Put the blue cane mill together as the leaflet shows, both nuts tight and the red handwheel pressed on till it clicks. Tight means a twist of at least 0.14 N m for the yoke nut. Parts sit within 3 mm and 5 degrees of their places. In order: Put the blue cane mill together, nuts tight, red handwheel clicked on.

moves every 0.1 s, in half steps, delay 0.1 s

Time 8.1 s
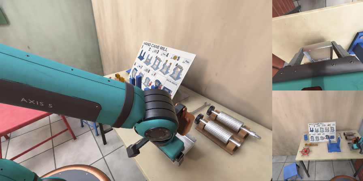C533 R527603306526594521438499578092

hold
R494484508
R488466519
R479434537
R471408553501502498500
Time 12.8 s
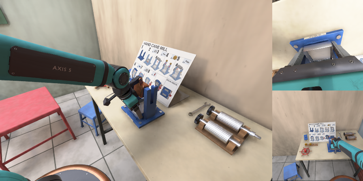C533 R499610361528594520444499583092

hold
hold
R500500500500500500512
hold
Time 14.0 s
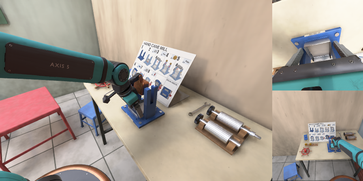C533 R499602361528594520444499583104

R503388492
R506384485
R510384471500502500495
R517384456502504501500
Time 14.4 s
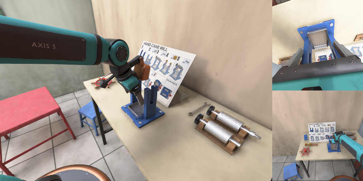C533 R501579358528594520444499583099

R526386443502506501491
R543402439503510502500
R561422442503516502493
R585450447507524504500
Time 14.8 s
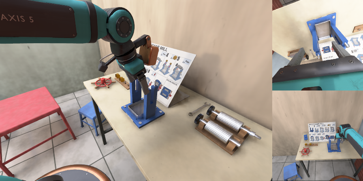C533 R507563349528594521449496586086

R605474453508530507492
R621494457508534507500
R630506461510538507494
R634516465510540506500
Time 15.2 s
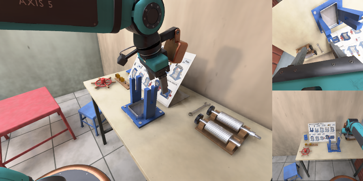C533 R527560341528594520467489594072

R634524468512542508496
R630532474512546508500
R626538482514550509500
R622548490515554508500
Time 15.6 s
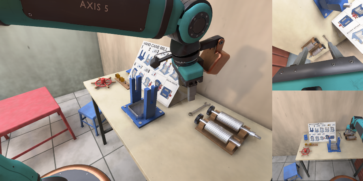C533 R554566336528594520499479598068

R622556496515558511500
R618566504518562511500
R616572509520564511497
R612578512519566512500
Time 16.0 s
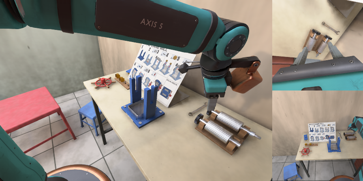C533 R573577336528594520533471590065

R611578513519566512500
R606578514520564513500
R598570515518560510500
R576554513514546507500
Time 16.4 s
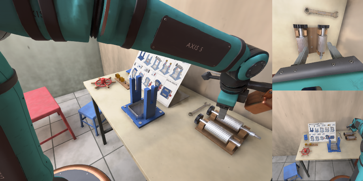C533 R595592339529594520570465562065

R551536508509532506500
R523516503506516502500
hold
R500498500501502498500
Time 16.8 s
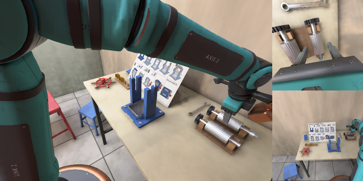C533 R600596340529594520577465553065

hold
hold
R499504502
R499514504
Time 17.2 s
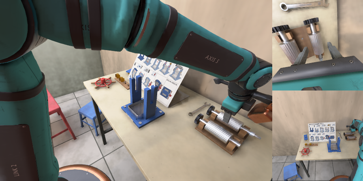C533 R600597340529594520577465553065

R502530508500502500500
R504542512
R507546512
R508542510
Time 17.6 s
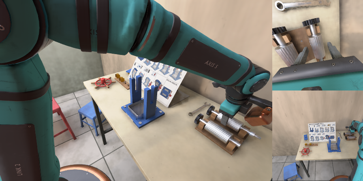C533 R601604342529594520578465552065

R506530506
R505518503
R502506501
hold
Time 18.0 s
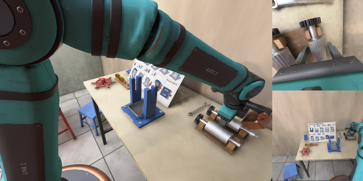C533 R602608343529594520578465552065

hold
R497496501500500500460
R497496501500500500460
R497496501500500500460
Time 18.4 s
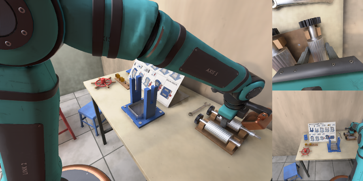C533 R602608343529594520578465552045

R497496501500500500490
R498490499500500500490
R498480499500500500490
R498460499
R497434501
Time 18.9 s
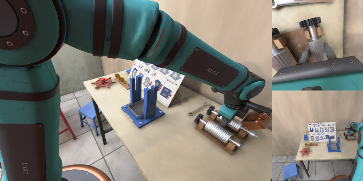C533 R602607343528594519578466552045

R497422501
R496424499
R497446498
hold
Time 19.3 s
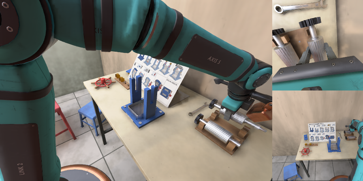C533 R602596343528594520578466552045

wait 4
R496486499
hold
R496486499
hold
hold
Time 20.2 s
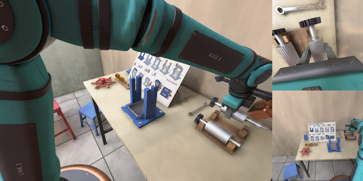C533 R602596343528594520578465552045

E500491
E500467
E500434
E500405
E500392
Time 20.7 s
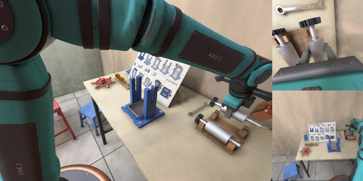C533 R602596343528594520578465552045

E500401
R497488498499500497500 E500429
hold
hold
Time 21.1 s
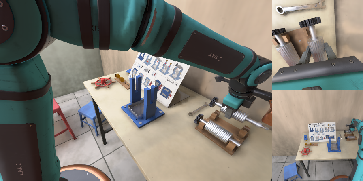C533 R602596343529594519578465553045

hold
hold
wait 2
R483480503
R464470510
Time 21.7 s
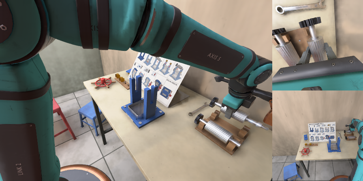C533 R602595343529594519578465553045

R433450520
R407436526
R388426533
R379422536
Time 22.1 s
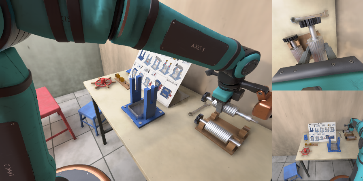C533 R585586348530594519578465552045

R376420537
R376420537
R376420537
R376420537500500500500
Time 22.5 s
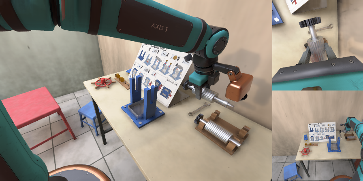C533 R563573355530594519578465552045

R375420539
R374422536
R372430537
R370440536
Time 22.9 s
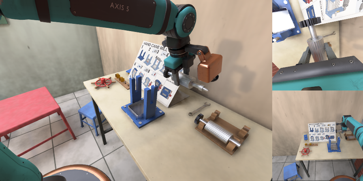C533 R541561362530594519578465552045

R366456535
R363472531
R367494529
R380514525
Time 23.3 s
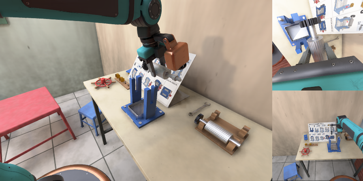C533 R520558367530594519578465552045

R416538518500498500500
R453552509
R483542503500500500500
R496518499
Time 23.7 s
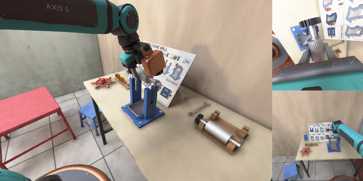C533 R509567370530594519577465553045

hold
hold
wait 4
R499492497
hold
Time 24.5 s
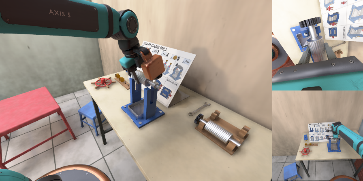C533 R509568370530594519578465552045

hold
hold
R497490498
R496494499
R496498499
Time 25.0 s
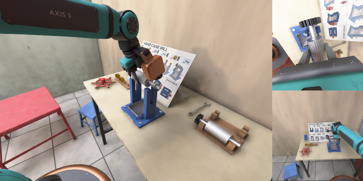C533 R509569370530594519578465552045

R496502499
R497508498
R498512499
R498520499
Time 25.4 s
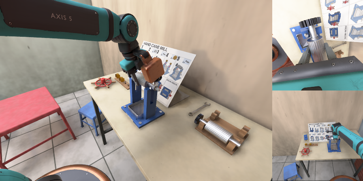C533 R509572370530594519578465552045

R498528499
R497542498500498500500
R497550498
R497554498
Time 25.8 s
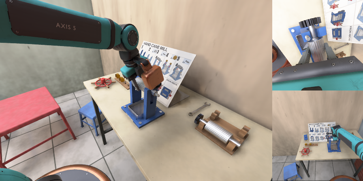C533 R509582370529594519577465553045

R498550496
R498538496
R498524496
R497510498
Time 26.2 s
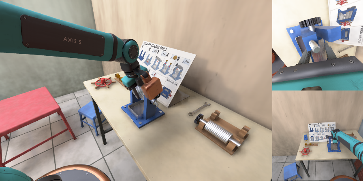C533 R509590370529594519577465553045

R497502498
hold
hold
hold
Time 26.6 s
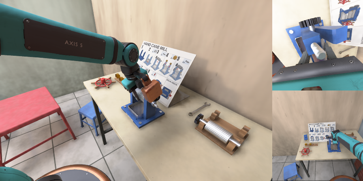C533 R509591370529594519577465553045

R498500499498500499519
hold
hold
hold
R498492499
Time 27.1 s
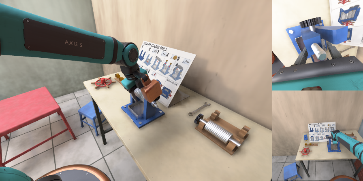C533 R509592370530594519577465553064

R498480499
R498458499
R499432497
R499408502500498500500
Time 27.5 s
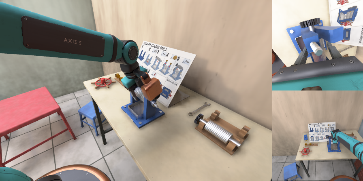C533 R509585370530594519577465553064

R498394506498492499500
R497388522493480495496
R495384541489464492500
R487398563486450489495
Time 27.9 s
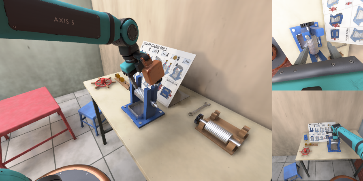C533 R508568372530594519572465559060

R475422582484442488500
R461462599483440488493
R448500614483440488500
R440528617483440487494
